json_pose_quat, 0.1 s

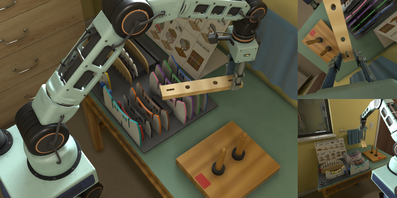R 611 -105 264, 0 0 -100, 45 89 0, 43. Base. Camera -65 -584 1195, 36 49 -80, 80 -60 -1
{"arm": {"position": [0.611, -0.105, 0.264], "rotation": [0.000, 0.229, 0.973, 0.000], "gripper": 0.043}, "base": [0.000, 0.000, 0.000]}

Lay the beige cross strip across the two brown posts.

{"arm": {"position": [0.607, -0.155, 0.269], "rotation": [0.000, 0.152, 0.988, -0.001], "gripper": 0.034}}
